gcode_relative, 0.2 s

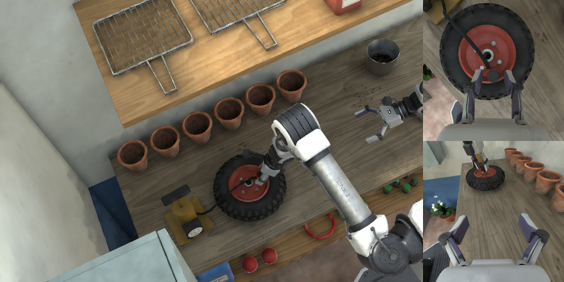R 549 -15 159, 19 91 -38, 98 -21 0, 96. L 569 362 119, 24 30 -92, 78 -62 0, 45. Camera -211 632 1750, 52 -9 -85, -40 -91 -15

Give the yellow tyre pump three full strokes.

T1 G91 G1 X0.1 Y0.3 Z-0.1
T2 G91 G1 X-1.3 Y3.3 Z24.2 A0.2 B-0.3 C-0.5 S44.6
